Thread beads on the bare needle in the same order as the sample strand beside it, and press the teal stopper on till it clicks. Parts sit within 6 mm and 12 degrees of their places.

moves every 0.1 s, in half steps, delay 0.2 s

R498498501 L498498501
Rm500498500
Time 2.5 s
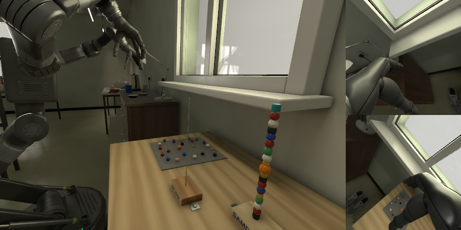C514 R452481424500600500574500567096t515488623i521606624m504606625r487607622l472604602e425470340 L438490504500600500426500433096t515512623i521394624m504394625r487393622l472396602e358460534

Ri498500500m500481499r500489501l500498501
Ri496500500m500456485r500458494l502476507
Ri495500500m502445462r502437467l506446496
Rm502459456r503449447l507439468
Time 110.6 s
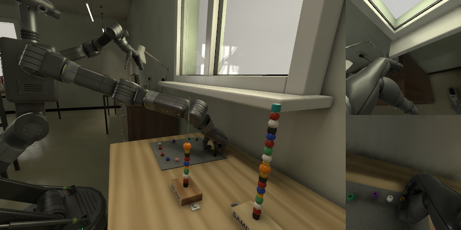C514 R545579402496595530599500511007t518531606i518563608m507543574r490540566l479539559e452519410 L438490504500600500426500433096t515512623i521394624m504394625r487393622l472396602e357460534

Rt500503500i501495500
R496498501t500504500i501495500
Rt500499500i500499500
Rt500501499i500498498m500500499r500500499l500500499
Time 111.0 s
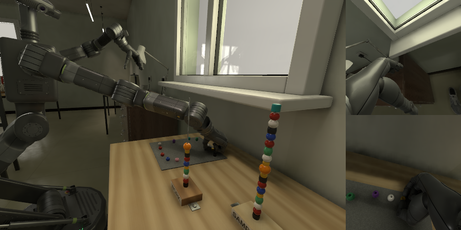C514 R545580402497595530599500511002t518533607i519557608m507543574r490540566l479539559e451520409 L438490504500600500426500433096t515512623i521394624m504394625r487393622l472396602e357460535

Rt500502498m500500497r500500497l500500497
Rt500504498i500497498
Rm500500497r500500497
Rt500502499m500500497r500500497l500500498
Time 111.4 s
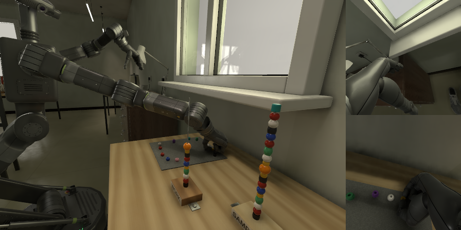C514 R545580402497595530599500511002t518533606i519556608m507544573r490540565l479539558e451520409 L438490504500600500426500433096t515512623i521394624m504394625r487393622l472396602e357460535

Rm500500497l500501498
R496494501m500500497r500501498l500501498
R496486499
R491472496
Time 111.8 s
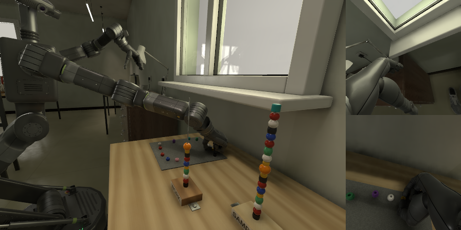C514 R545580402497595530599500511001t517534606i519557608m507544569r490540561l479540555e451520409 L438490504500600500426500433096t515512623i521394624m504394625r487393622l472396602e357460535

R477456483i501496498m500500499r499501498l500500499
R457446470
R434450454e493498545
R419460443e491502538
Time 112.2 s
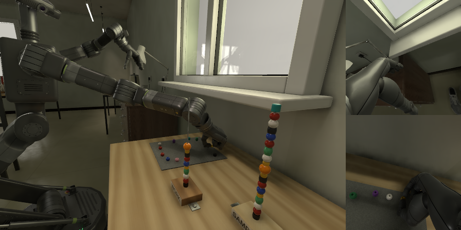C514 R542575400497595530599500510001t517534606i519557608m507544567r490541559l478540554e451519413 L438490504500600500426500433096t515512623i521394624m504394625r487393622l472396602e357460535

R412468435e494506522
R415468432
R428454432
R443434435
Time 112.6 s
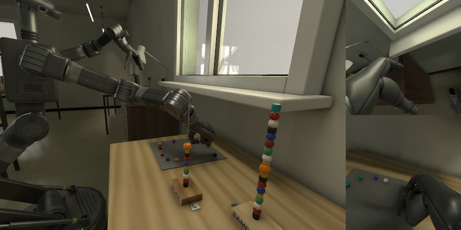C514 R526567388498595530599499510001t517534606i519556608m507544567r490542559l478540553e449520422 L438490504500600500426500433096t515512623i521394624m504394625r487393622l472396602e357460534

R466416441
R484404448
R498396453e525444456
R502396454e524438452
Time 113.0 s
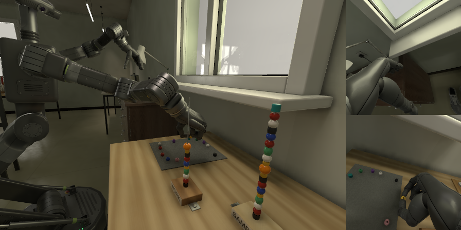C514 R517553375497595530599500510001t517534606i519556608m507544567r490542559l478540553e451518419 L438490504500600500426500433096t515512623i521394624m504394625r487393622l472396602e357460534

R502398452
R496404445
R489406435
R481414429
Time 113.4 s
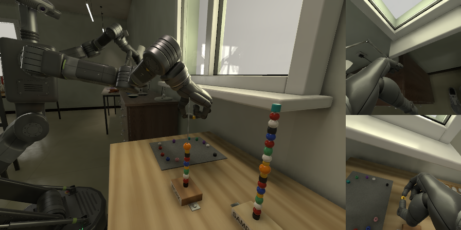C514 R518533366497595530599500511001t517534606i519556608m507544567r490542559l478540553e455506410 L438490504500600500426500433096t515512623i521394624m504394625r487393622l472396602e357460535

R475422424
R471432421
R473450429
R477470444
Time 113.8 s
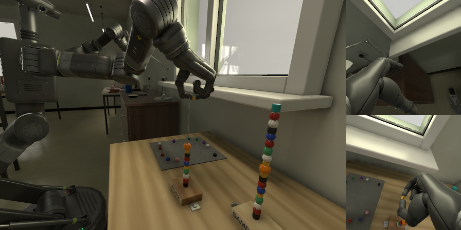C514 R514516351496595530599500511001t517534606i519556608m507544567r490542559l478540553e457496396 L438490504500600500426500433096t515512623i521394624m504394625r487393622l472396602e357460535

R485492467
R491504484
R497508495
hold
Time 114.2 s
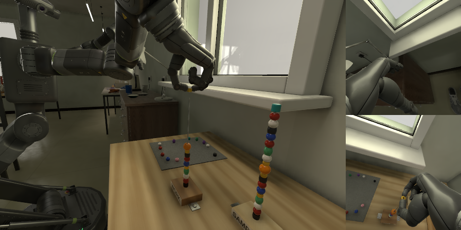C514 R510512340497595531599500511001t517534606i519556608m507544567r490542559l478540553e456491385 L438490504500600500426500433096t515512623i521394624m504394625r487393622l472396602e357460535

hold
hold
R496498499
R495502497
R495504497
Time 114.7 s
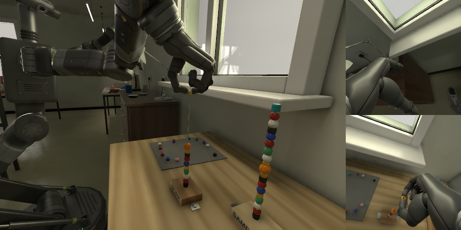C514 R510513340497595530599500511001t517534606i519556608m507544567r490542559l478540553e455492384 L438490504500600500426500433096t515512623i521394624m504394625r487393622l472396602e357460535

R496506499
R496506501
R496506501
R498504501
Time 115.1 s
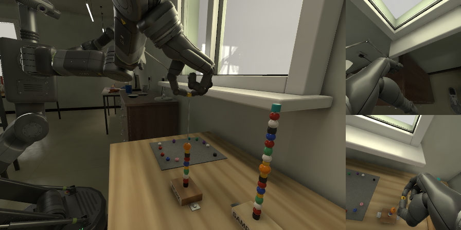C514 R510515339497595530599500511001t517534606i519556608m507544567r490542559l478540553e455493384 L438490504500600500426500433096t515512623i521394624m504394625r487393622l472396602e357460535

hold
R496494501
hold
hold
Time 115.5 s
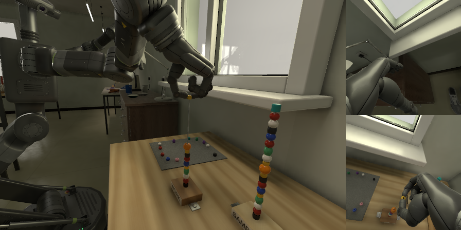C514 R510516339497595530599500511001t517534606i519556608m507544567r490542559l478540553e455493384 L438490504500600500426500433096t515512623i521394624m504394625r487393622l472396602e357460535

hold
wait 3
R496492499
R496488499
R498490499
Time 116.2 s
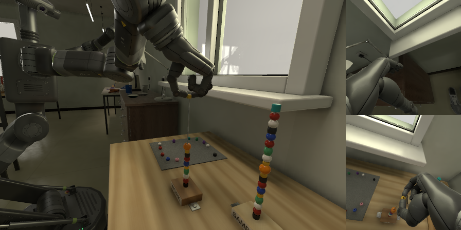C514 R510515340497595530599500511001t517534606i519556608m507544567r490542559l478540553e455493384 L438490504500600500426500433096t515512623i521394624m504394625r487393622l472396602e357460535

hold
R498500501
R498504501
R496506501
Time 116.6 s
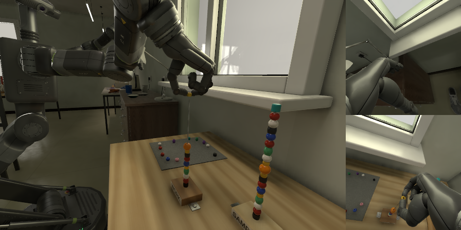C514 R510514339497595530599500511001t517534606i519556608m507544567r490542559l478540553e455493384 L438490504500600500426500433096t515512623i521394624m504394625r487393622l472396602e357460535

R496506501
hold
hold
hold
